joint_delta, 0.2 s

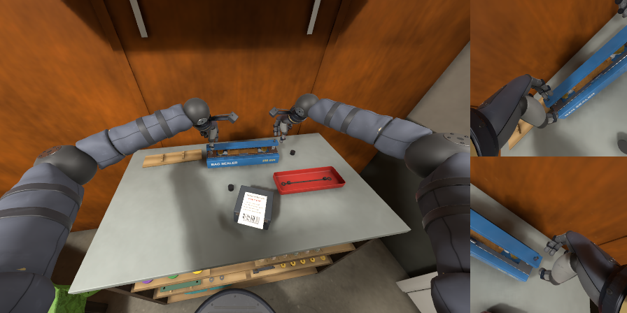R joints 92 35 -96 70 73 -55 35, 716 -202 127, 0 0 -100, 99 14 0, 37, tips 15 21 124, 24 73 125, 7 73 125, -10 40 66, -21 39 59. L joints 83 28 -78 90 52 -79 59, 643 89 146, 1 1 -100, -100 4 -1, 37, tips 15 -21 124, 24 -73 125, 6 -73 125, -10 -40 66, -21 -39 59. Torso joints 630. Base. Head 0 43. Camera 133 0 547, 73 0 -68, 0 -100 0

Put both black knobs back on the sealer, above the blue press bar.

R479518516464535524407501t500499500i500500500m500500501r500500500l500500500 L484518504583510508477501t500501500i500500500m500500500r500500499l500500500 B500500500 E501500
